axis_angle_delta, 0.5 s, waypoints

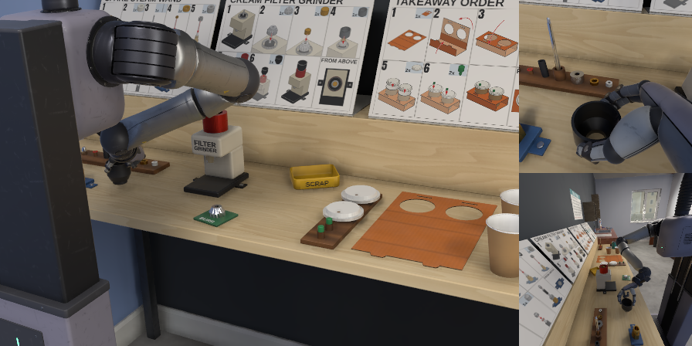R 349 185 63, 13 70 -71, 98 -19 0, 52, tips 13 7 104, 20 71 105, 5 71 105, -9 36 47. Base. Camera -827 -889 603, 81 47 -35, 49 -87 -5

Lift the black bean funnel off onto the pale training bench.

position: 0.0 -0.1 -1.8; gripper: 3.7; thumb: 0.0 1.1 -0.1; index: 0.0 -0.6 0.0; middle: 0.0 -0.5 -0.1; ring: 0.0 0.0 0.0
base: 0.0 0.0 0.0
